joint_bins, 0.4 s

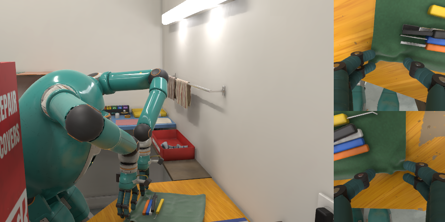R joints 78 86 -88 140 -118 66 7, 298 -265 732, -1 0 -100, -30 -95 0, 46, tips 0 -32 145, 12 31 147, -12 30 146. L joints 125 15 -113 103 -88 49 21, 331 -79 731, 0 0 -100, 0 -100 0, 46, tips 0 32 145, 12 -31 147, -12 -31 147. Torso joints 410. Base. Camera 450 -1302 1276, -2 98 -18, 100 2 0

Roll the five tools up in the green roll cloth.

128 126 125 127 125 127 103 92 128 128 128 128 128 128 128 128 128 127 127 128 128 126 128 103 92 128 128 128 128 128 128 128 128 128 128 128 128 128
